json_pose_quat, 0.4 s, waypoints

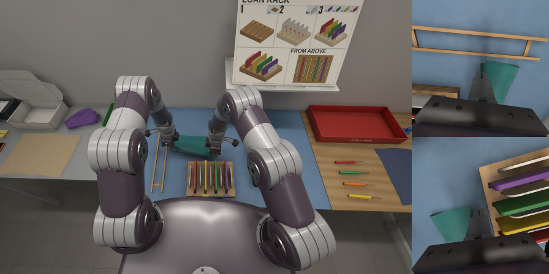R 434 -4 866, -7 1 -100, -100 0 7, 2. L 457 215 877, 1 0 -100, 100 0 1, 2. Base. Head 5 57. Camera 14 7 1678, 54 4 -84, 8 -100 0
{"right": {"position": [0.434, -0.004, 0.866], "rotation": [0.022, 0.708, -0.706, -0.028], "gripper": 0.002}, "left": {"position": [0.457, 0.215, 0.877], "rotation": [0.002, 0.708, 0.707, 0.004], "gripper": 0.002}, "base": [0.000, 0.000, 0.000], "head": [0.080, 0.998]}

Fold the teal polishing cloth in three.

{"right": {"position": [0.453, -0.004, 0.872], "rotation": [0.014, 0.708, -0.706, -0.014], "gripper": 0.000}, "left": {"position": [0.468, 0.216, 0.878], "gripper": 0.001}, "head": [0.081, 0.998]}
